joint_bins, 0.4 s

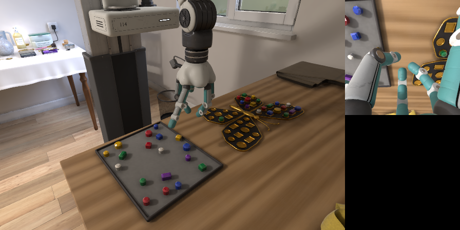R joints 3 40 113 1 27 -40, 538 -22 81, 0 1 -100, 80 59 1, 21, tips 0 -18 147, 112 -37 130, 12 15 147, -11 14 147, -112 -36 130. Torso joints 744. Camera 931 -385 385, -70 50 -52, 59 81 -2

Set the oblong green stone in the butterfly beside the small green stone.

167 130 124 128 130 89 37 128 128 128 128 128 128 128 128 128 128 128 128 128 128 128 128
